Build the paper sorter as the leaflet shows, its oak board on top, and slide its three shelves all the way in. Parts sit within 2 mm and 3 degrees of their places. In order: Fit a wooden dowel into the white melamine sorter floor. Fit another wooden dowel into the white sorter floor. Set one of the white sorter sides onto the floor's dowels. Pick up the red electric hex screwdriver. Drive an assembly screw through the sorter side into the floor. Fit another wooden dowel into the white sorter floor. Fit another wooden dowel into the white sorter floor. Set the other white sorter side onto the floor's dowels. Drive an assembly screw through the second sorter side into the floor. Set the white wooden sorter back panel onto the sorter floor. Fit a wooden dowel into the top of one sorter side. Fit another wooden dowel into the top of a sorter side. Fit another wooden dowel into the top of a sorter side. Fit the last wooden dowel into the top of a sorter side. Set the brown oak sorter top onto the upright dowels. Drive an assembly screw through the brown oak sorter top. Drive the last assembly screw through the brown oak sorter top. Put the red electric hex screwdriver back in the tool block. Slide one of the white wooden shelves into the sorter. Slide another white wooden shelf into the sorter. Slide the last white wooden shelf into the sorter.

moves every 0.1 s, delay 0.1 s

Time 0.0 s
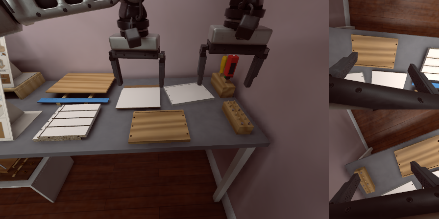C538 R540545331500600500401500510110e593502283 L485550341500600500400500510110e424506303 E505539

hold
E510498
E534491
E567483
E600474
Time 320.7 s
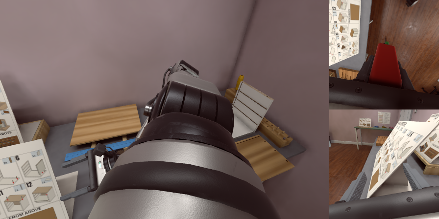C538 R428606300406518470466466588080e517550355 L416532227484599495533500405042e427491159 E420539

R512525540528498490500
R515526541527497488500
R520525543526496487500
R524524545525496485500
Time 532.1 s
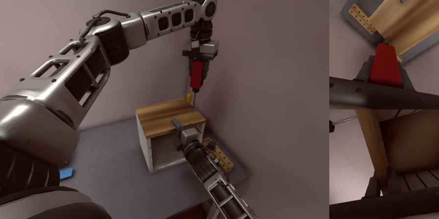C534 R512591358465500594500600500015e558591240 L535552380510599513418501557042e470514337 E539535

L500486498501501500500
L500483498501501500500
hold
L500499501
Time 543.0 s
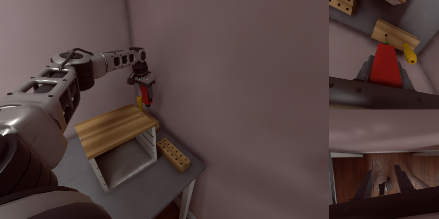C534 R600570253519595523577500436045e617535176 L481592412513598516423500563042e444532338 E539535

L501509500
L501512500
L500517501
L499521500
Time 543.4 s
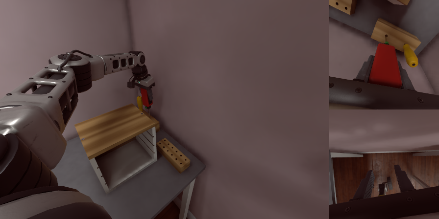C534 R600570253519595523577500436045e617535177 L481594413514598517422500563042e443533339 E539535

L499523500
L499525501
L498526502
hold
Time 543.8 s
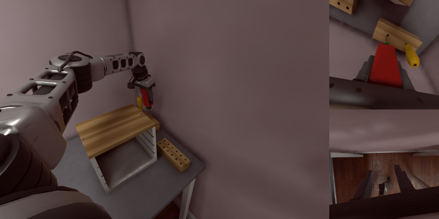C534 R600570253519595524577500436045e617535177 L481594413516597517422501563042e443533340 E539535

hold
hold
hold
L494515506
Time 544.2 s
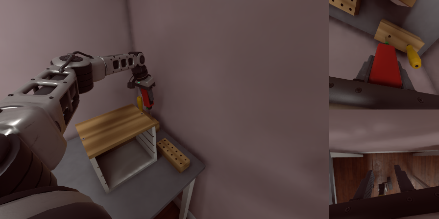C534 R600570253519595524577500436045e617535177 L482594412517597515423504563042e444533340 E539535

L494506507
L493504506
L495504502
L498504499
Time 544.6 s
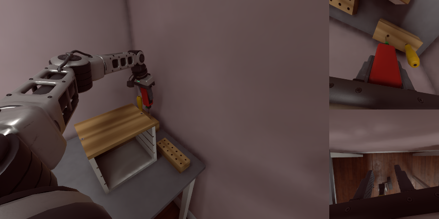C534 R600570253519595523577500436045e617535176 L481594412516598515423503563042e443533338 E539535

hold
L500504500
L501505501
L501505502
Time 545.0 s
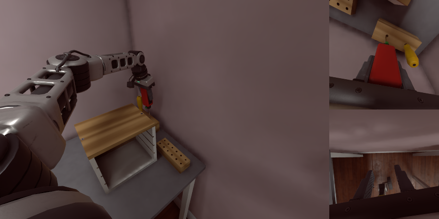C534 R600570253519595523577500436045e617535176 L481594412515598517422501563042e442533338 E539535

L499505502
hold
L497505501
hold
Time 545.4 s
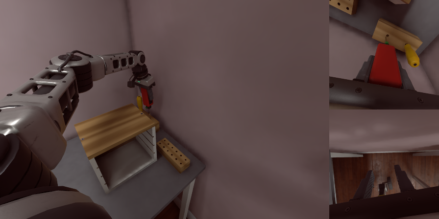C534 R600570253519595523577500436045e617535176 L481594412515598516423502563042e443533338 E539535

hold
L498505501
hold
hold
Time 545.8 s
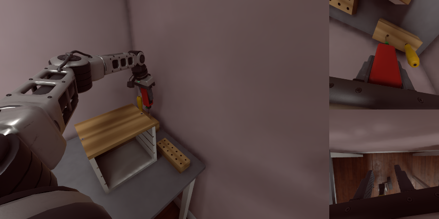C534 R600570253519595523577500436045e617535176 L481594412515598516423502563042e443533338 E539535

L497504503
L496504504
L496504501
L496504498
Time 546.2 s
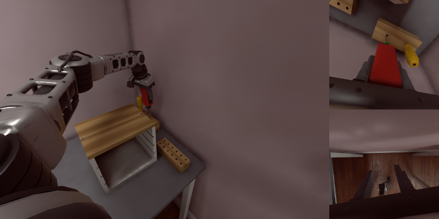C534 R600570253519595523577500436045e617535176 L481594412515598516423502563042e443533338 E539535

L498504497
L500504497
L502504499
L503504501
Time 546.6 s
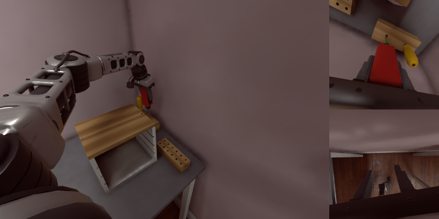C534 R600570253519595523577500436045e617535176 L481594412515597517422500563042e441533338 E539535

L502505503
L500505503
L498505502
L497505500
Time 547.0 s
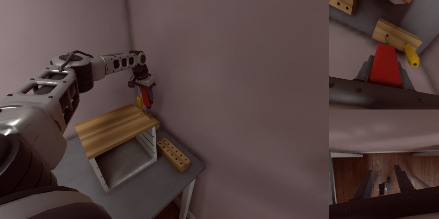C534 R600570253519595523577500436045e617535176 L482594412514598516423501563042e444533339 E539535

hold
hold
hold
hold
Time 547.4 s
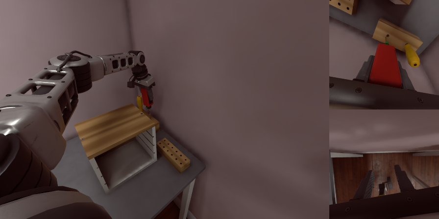C534 R600570253519595523577500436045e617535176 L481594412515598516423502563042e443533338 E539535

hold
hold
hold
hold
